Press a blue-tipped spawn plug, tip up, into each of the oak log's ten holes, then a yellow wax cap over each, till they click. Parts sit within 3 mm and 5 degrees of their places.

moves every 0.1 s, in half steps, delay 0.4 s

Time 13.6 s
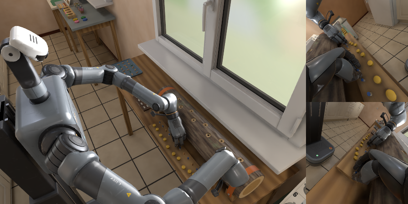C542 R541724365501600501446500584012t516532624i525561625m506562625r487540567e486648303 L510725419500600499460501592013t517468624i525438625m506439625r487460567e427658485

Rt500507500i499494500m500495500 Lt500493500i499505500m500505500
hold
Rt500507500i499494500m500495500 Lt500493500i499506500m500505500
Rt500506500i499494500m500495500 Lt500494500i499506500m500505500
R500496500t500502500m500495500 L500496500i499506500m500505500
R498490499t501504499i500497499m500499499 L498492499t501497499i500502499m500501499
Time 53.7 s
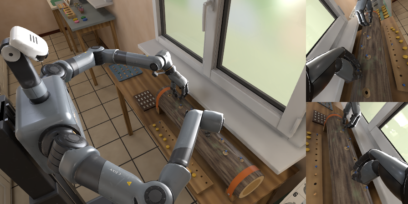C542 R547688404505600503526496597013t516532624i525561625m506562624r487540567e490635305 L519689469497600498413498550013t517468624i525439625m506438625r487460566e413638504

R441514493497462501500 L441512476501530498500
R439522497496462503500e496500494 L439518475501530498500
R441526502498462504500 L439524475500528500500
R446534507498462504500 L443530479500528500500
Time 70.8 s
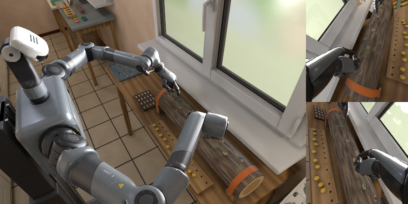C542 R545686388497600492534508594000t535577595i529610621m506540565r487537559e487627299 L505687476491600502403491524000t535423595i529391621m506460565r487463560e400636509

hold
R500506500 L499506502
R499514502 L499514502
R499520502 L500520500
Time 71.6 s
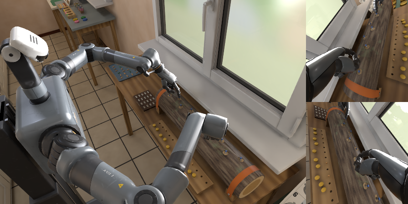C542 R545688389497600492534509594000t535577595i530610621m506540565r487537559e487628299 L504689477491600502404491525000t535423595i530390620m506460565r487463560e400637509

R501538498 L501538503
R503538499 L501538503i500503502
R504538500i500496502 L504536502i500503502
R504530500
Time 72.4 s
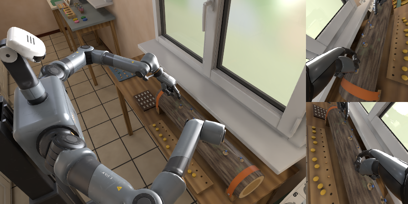C542 R544692389499600496534504594000t535577595i530612619m506540565r487537559e486631298 L504693476496600501403496525000t535423595i530388620m506460565r487463560e398640509

R533450478 L503450462i499506502
R543464467i500501499 L498464441i500499499
R548490461i500503498 L499488433502498501500i500497498
R544508468498500499500 L502508445
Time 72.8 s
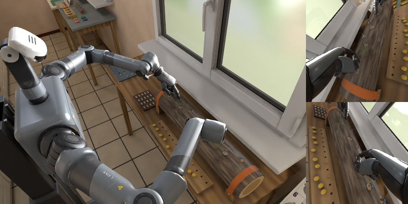C542 R545690388497600494534507594000t535577595i529608621m506540565r487537559e487629299 L505691476493600501403493525000t535423595i529392622m506460565r487463560e399637509

R532516480 L504516464i500497499
R515512492 L502512483
hold
hold
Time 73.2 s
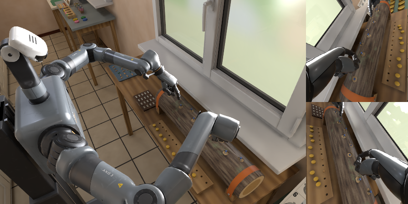C542 R555684381497600492534508594000t535577595i529609621m506540565r487537559e488628300 L505685464491600502403491524000t535423595i529392621m506460565r487463560e404637507

hold
R501506498 L500508500
R501514498 L500516500
R501520498 L499520502
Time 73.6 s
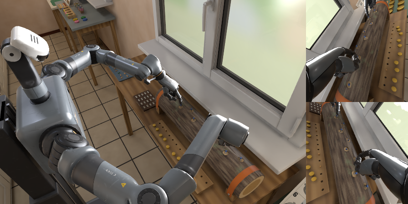C542 R558686380497600492534509594000t535577595i530610620m506540565r487537559e488629301 L505687460491600502403491524000t535423595i530390621m506460565r487463560e405638507

R498522499 L497522501
R498528499 L497528501
R499534497 L497536501i500501500
R501536498i500498501 L501536503
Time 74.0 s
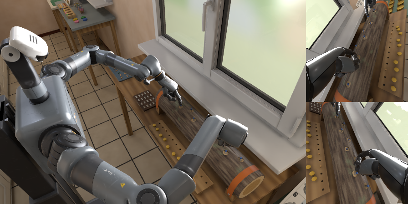C542 R558687379497600492534509594000t535577595i530610620m506540565r487537559e488629301 L505688460491600502403491524000t535423595i530390621m506460565r487463560e405639507

R501538498 L501538503i500503501
R503538499i500498502 L501538503
R503538499 L503536504
Ri500496502
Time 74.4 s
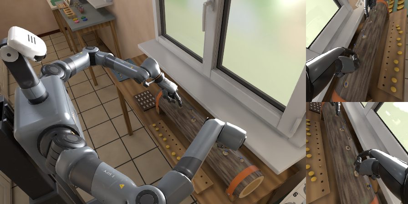C542 R557690379499600494535506594000t535577595i530612619m506540565r487537559e488631300 L505691460494600502403494524000t535423595i530387620m506460565r487463560e404641507

R503524499i499494503 L503524504i499505502
R504504502i499493503 L503504504i499506502
R505482498i499492503 L506480501
R504462482 L520460492i499506503e529472494
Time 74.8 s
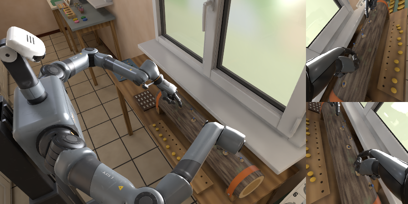C542 R557692379500600496535504594000t535577595i530614619m506540565r487537559e487632300 L505693460496600501403496524000t535423595i530386619m506460565r487463560e403642507

R501450462 L531450477e545474486
R499466444i500502499 L542464465i500499500e556488476
R500490431i500503499 L549488459i500498499e560502469
R503510444499500502500 L544510468e546506474
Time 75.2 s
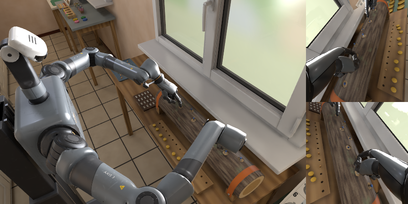C542 R558690379498600493534507594000t535577595i529608622m506540565r487537559e487630299 L506691460492600501403492524000t535423595i529391621m506460565r487463560e406639507

R506516465i500502499 L534516481i500498499
R503512486 L516512494
hold
hold
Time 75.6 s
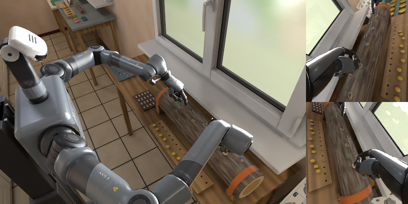C542 R558684366498600492534508594000t535577595i529609621m506540565r487537559e483626294 L515685453491600502403491524000t535423595i529391621m506460565r487463560e417638501

hold
R500508500e502498501 L499506497
R502514501e503498504 L501514498
R500520500 L500520500
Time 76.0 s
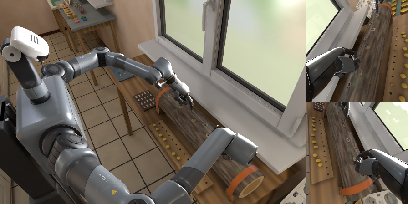C542 R558686364498600492534509594000t535577595i530610620m506540565r487537559e482626293 L518687452491600502403491524000t535423595i530390620m506460565r487463560e419639500

R498522499 L497522501
R496528498 L497526501
R498534499i500498501 L497534501i500502501
R501536498 L502536501
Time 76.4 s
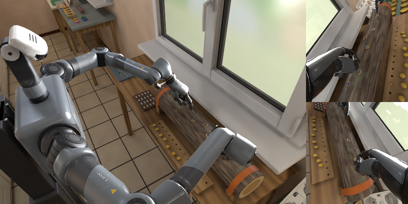C542 R558688364498600492534509594000t535577595i530610620m506540565r487537559e483626294 L518689451491600502403491524000t535423595i530389620m506460565r487463560e419640500

R501538498 L501538503
R501538498i500496502 L501536503
R504534500 L503536504
Ri499495502 L504528502i499505503
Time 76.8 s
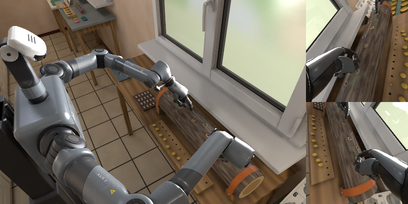C542 R558690364499600493534507594000t535577595i530612620m506540565r487537559e483627293 L517691451493600501403493524000t535423595i530387619m506460565r487463560e418641500

R503526499i499494503 L502524501i499506503
R503506499 L504504502i499507503
R505482498i499494503 L505480498
R518464491 L507460481i499507503
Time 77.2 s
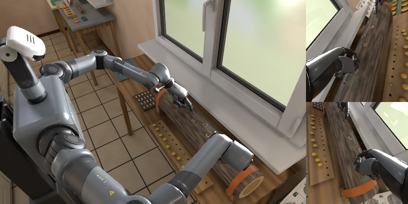C542 R558692364500600495534505594000t535577595i530613619m506540565r487537559e482628293 L517693451495600501403495524000t535423595i530386619m506460565r487463560e417643500

R532450480 L503450462i500505502
R543464467i500502499 L499464442502502501500i500499500
R548490461i500503498 L499490435i500497499
R544510470 L501510447
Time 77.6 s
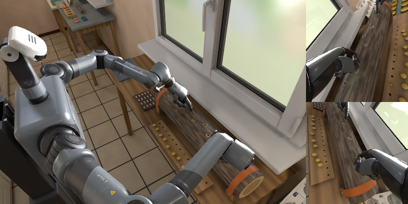C542 R559690363498600493534507594000t535577595i529608622m506540565r487537559e483626293 L518691451492600501403492524000t535423595i529391621m506460565r487463560e418641500

R533516483 L506516465i500498499
R515510492 L503510484
hold
hold
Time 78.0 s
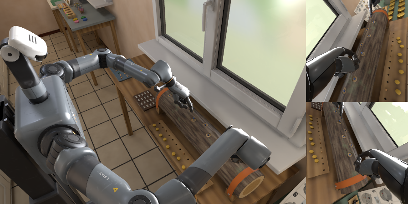C542 R566684357498600492534508594000t535577595i529608622m506540565r487537559e485627297 L517685441492600502403491524000t535423595i529392622m506460565r487463560e423640497

hold
R500508500 L500508500
R502516501 L502516501
R501522503 L500522500
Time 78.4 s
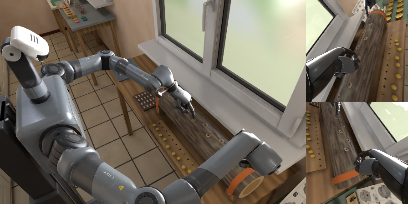C542 R571686355497600492534509594000t535577595i529610620m506540565r487537559e487629299 L518687436491600502403491524000t535423595i530390621m506460565r487463560e425641495

R499522502 L497524501
R498528499e503504504 L496528503
R499536497 L499534502i500501500
R503538499i500499501 L502536501
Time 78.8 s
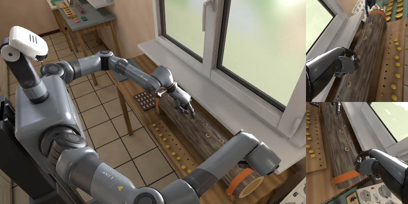C542 R571687355498600492534509594000t535577595i530610620m506540565r487537559e487630299 L518688436492600502403491524000t535423595i530390621m506460565r487463560e425642494

R503540499 L501538503i500503501
R502538501 L503538504
R504536502i500496502 L505536503
hold
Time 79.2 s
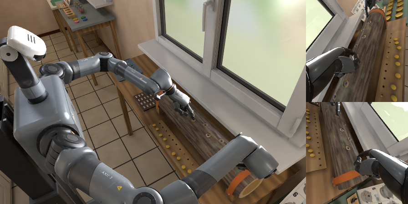C542 R570690355499600493534507594000t535577595i530611620m506540565r487537559e487630299 L518691436494600502403494525000t535423595i530388620m506460565r487463560e424644494

R504528500i499495502 L504524502
R504510500 L504506502i499505502e510484498
R504488500i499494502 L504486502
R504468500 L506464501i499506503
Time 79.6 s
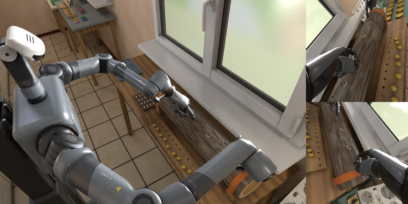C542 R570692355500600495535504594000t535577595i530612620m506540565r487537559e487631299 L518693436496600501403496524000t535423595i530387619m506460565r487463560e423646495

R502450501i500496502 L503446499i499506502
R496446500i500501500 L496446498i500501500
R496458500i500503499 L494460499i500498499
R500480500 L498480499
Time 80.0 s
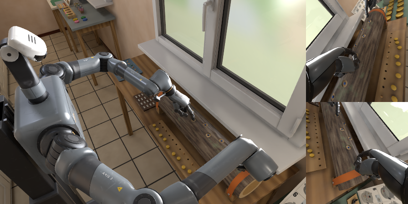C542 R571690355498600493534507594000t535577595i529608621m506540565r487537559e487630299 L518691436493600501403493524000t535423595i530390620m506460565r487463560e424642495

hold
Li500499500
L502502501500498500500
hold
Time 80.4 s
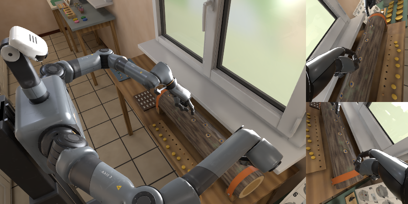C542 R570680355498600492534508594000t535577595i529608621m506540565r487537559e487627299 L517681436492600502403492524000t535423595i529392621m506460565r487463560e425639495

L497500501500500500500
hold
L500500500
hold
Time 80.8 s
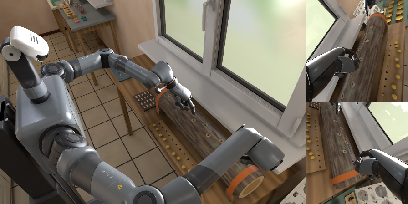C542 R571681355497600492534509594000t535577595i529610621m506540565r487537559e487627299 L518682436491600502403491524000t535423595i530390621m506460565r487463560e426639495

hold
Lt500502502
Lt499516515i500501501m500502511
L500500500t493547530i500504502m500489540r500499502
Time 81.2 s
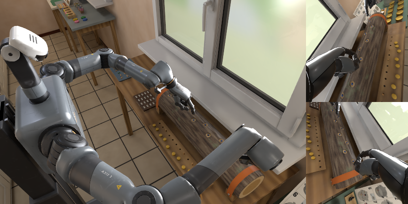C542 R571681355498600492534509594000t535577595i529610621m506540565r487537559e487627299 L518682436491600502403491524000t535423595i530390621m506460565r487463560e426639495

Lt487570528i500504502m500458556r500498504
Lt486572514i499506503m500435547r500499504
Lt487549500m500443522r500499504
Lt492526495i500501501r500498504
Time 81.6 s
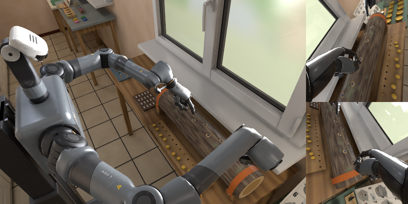C542 R571680355498600492534509594000t535577595i529610621m506540565r487537559e487627299 L518681436491600502403491524000t534437609i529391622m506462578r487463560e426639495

Lt496511497i500498500m500488499
hold
hold
Rt500491511i500500501m500499507r500501501 Lt500501500
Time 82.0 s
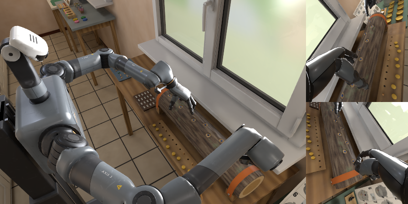C542 R571681355498600492534509594000t535577595i529610621m506540565r487537559e487627299 L518681436491600502403491524091t520505624i529396624m506400626r487461565e426639495

Rt496472524i500498502m500504531r500501502
Rt490436530i500496502m500527553r500501504
Rt485429520i500496502m500560551r500501505
Rt485439505
Rt490465496r500502504
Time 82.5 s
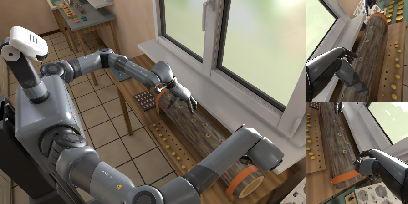C542 R571681355498600492534509594000t535573600i530610621m506539568r487537559e487627299 L518681436491600502403491524096t517513622i529395624m506393625r487459567e426639495

Rt495482495m500519499
Rm500511499
hold
Rt500499500m500503500
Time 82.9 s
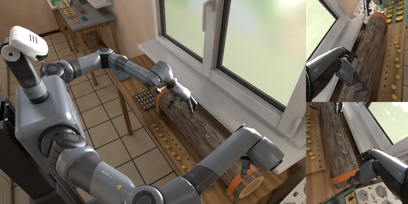C542 R571681355498600492534509594084t520499625i529607623m506593625r487539564e487627299 L518681436491600502403491524096t517513622i529395624m506393625r487459567e426639495

hold
R498494499t500513502i499495501m500493500 L500494500t500492502i499506501m500505500
R496484498t500519502i499489501m500488500 L498486499t500487502i499511501m500511500
R487478496500502500500i499489501m500488500 L491480496500502500500t500486501i499511500m500511499
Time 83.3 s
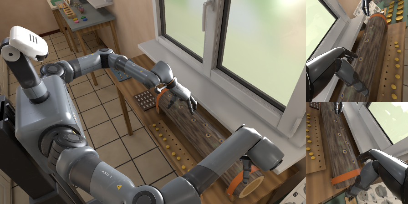C542 R571681355498600492534509594096t517487622i529606623m506607624r487540567e487627299 L518681436491600502403491524096t517513622i529395624m506393625r487459567e426639495

R470482492503506499500t500512500i499488500m500488500 L480482490498504499500i499508499m500511500
R454492493503508499500t500512500i499488500m500488500 L469490482499506497500i499507499m500512500
R440504500503510499500t500515500i499489500m500488500 L460500472499508497500i499511500m500512500
R432512507504512497500t500515500i499489500m500488500 L457510466499508497500t499498498i499511500m500512500
R430516511505512498500t500511500i499488500m500488500 L457520466499508497500t499492500i499511500m500512500e484510510
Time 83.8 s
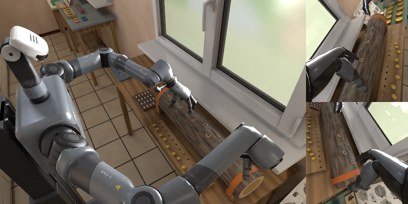C542 R569677354498600492535508593073t517505624i528595625m506595624r487540567e484625295 L517679435492600502404491525079t517501624i528407625m506404624r487459567e425637496

R431520513504510500500t500509500i499488500m500488500 L458526464499508497500t499488500i499512500m500512500
R434526517504510500500t500502500i499488500m500488500 L458530462499510497500t500488500i499512500m500512500
R438532521503512499500t500502500i499494500m500495500 L464538465497510496500t500490500i499506500m500507500
R444538524503512499500t500502500i500495500m500495500 L472546471497508496500t500490500i499506500m500505500
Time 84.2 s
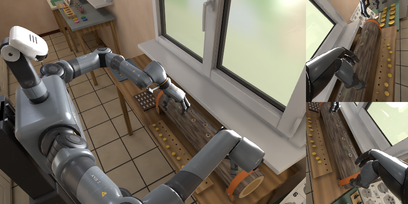C542 R556679355499600494543506590043t517521624i527581625m506580625r487540567e474618286 L509679429494600502405494530061t517496623i527419625m506418625r487459567e422639498

R449544526504512497500t500503499i500499499m500499499r500500499 L479552474499508497500t500490500m500504500
R457548528505510498500t500501500i500498500m500498500r500500501 L486556478499510497500t500499500m500502500
R463554531504510500500t500502500i500498500m500499500r500500499 L491560482499510497500t500499499i500503499m500503499r500500498
R469558532503512499500t500501500i500498500r500500498 L495562487499508497500t500496500i500500499m500501500r500501500
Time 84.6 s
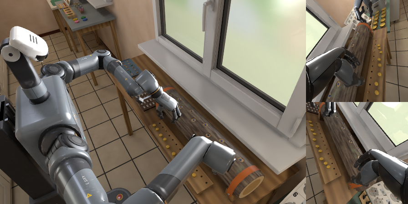C542 R542685359499600496550503587026t517526624i525568625m506569625r487540567e468613282 L501686422497600501407497537036t517483624i526431625m506431625r487459567e419645498

R471558532504510497500t499500500i500499500r500501500e513534504 L497562488499506497500t500496500i500501500m500501500r500500499
R473560532504506497500t500499500i500501500r500500501 L498562490499506497500r500500499e494528490
R477560529503504499500i500501500 L499560493499504497500t500498500i500499500r500500501e494524490
R480564523 L500556496i500499500m500499500r500500501
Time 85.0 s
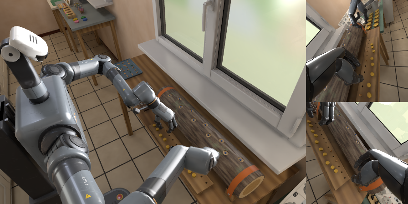C542 R534694364500600499556501583022t517528624i525566625m506567624r487540567e467614282 L498697417499600501409499542028t517478624i525434625m506434624r487459567e418650497

R488560516 L500550496
R496552509 L501542498
R500542504 L500532500
R499530502 L499524502
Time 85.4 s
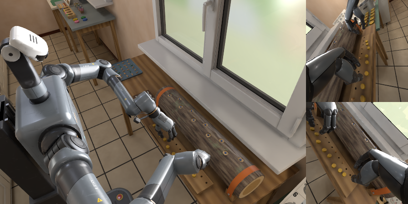C542 R528709372500600501561499580022t517528624i525566625m506566624r487540567e471626283 L498712415501600500411501546023t517474624i525435624m506434624r487460566e416658494

R499518502 L499516502
R500508500
hold
hold
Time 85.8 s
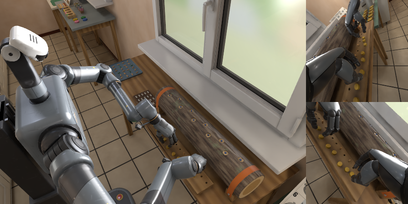C542 R527719373500600501561499579022t517527624i525566625m506566624r487540567e472633284 L498719415501600500411501546023t517473624i525434625m506433624r487460567e416661493

hold
R501502503498498499500 L503504499
R502506505 L506508496
R503512504 L505512498
R502518501 L503516499
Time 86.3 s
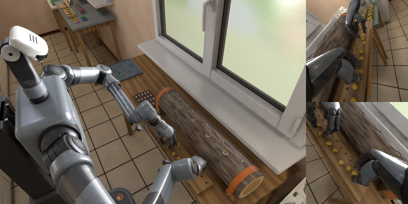C542 R527721374500600501561499579022t517527624i525566625m506566624r487540567e472635284 L498721415501600500411501546023t517473624i525434625m506433624r487460567e415662492

R498516499 L500516500
R498510499 L498512499
R500504500
hold
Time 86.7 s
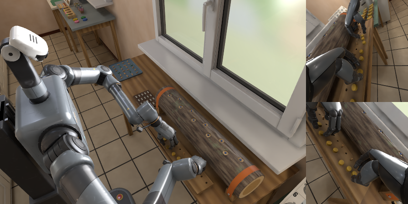C542 R528724374501600500560499580022t517527624i525566625m506566624r487540567e473638285 L499724414501600500411501546023t517473624i525434625m506433624r487460567e416663491

hold
Rt500503500i500498500m500498500 Lt500497500i500503500m500503500
Rt500505500i500495500m500495500 Lt500495500i500505500m500505500
Rt500506500
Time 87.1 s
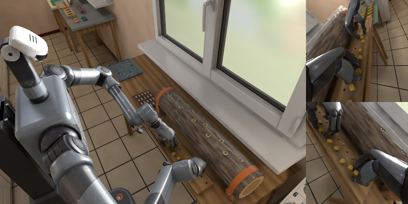C542 R528725374501600500560500580022t517527624i525566625m506566624r487540567e473639285 L499725414501600500411501546023t517473624i525434625m506434624r487460567e415664491

Rt500506500i500495500m500495500 Lt500495500i499505500m500505500
Rt500506500i500495500m500495500 Lt500495500i500505500m500505500
Rt500501500i500495500m500499500 L502502501t500495500i500505500m500505500
Rm500501500 Lt500499500i499506500m500500499
Rt500506498i500498499m500498499r500500499 Lt500495498i500502499m500502499
R500500500i500499499m500497499r500500497 L501502503t501493498r500500497
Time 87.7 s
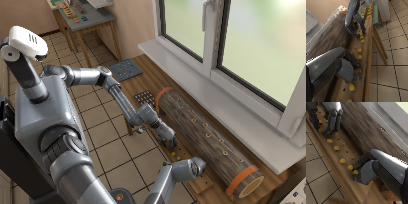C542 R528725374501600500560500580013t517532624i525561625m506561625r487540567e473638285 L499725414501600500411501546013t517469624i525439625m506439625r487460567e415664491

R500490500t500507498 L499492502
R500474500i500498499r500500497 L500478500r500500497
R502452496t501506499r500501498 L501458498498498499500t500495499m500503499r500500497
R504436491 L501442498
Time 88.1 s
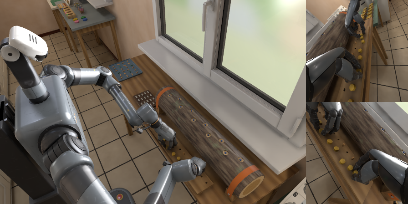C542 R528725374501600500560499580012t517531624i525559625m506561625r487540567e473638285 L499725414501600500411501546012t517469624i524442625m506440625r487460567e416664491

R515422483500498500500 L504426500500502500500e515460514
R527416476500496500500 L511416501500504500500e522448515
R540416473499492502500 L520412505503508499500
R551422474498490504500 L528416507503510499500
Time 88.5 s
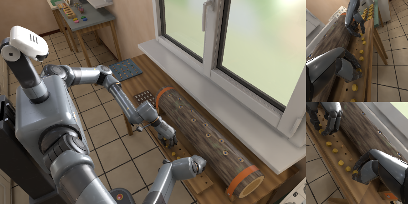C542 R528718374501600500560499580011t517533624i525559625m506561625r487541563e472631284 L499719414501600499411501545011t517468624i525441625m506440625r487460563e416661492

R565432481498488504500 L544426515501512498500
R576446490500486504500 L559440524501512498500
R587458500500486504500 L571454532501512498500
R593470505498488504500 L578466536503512499500
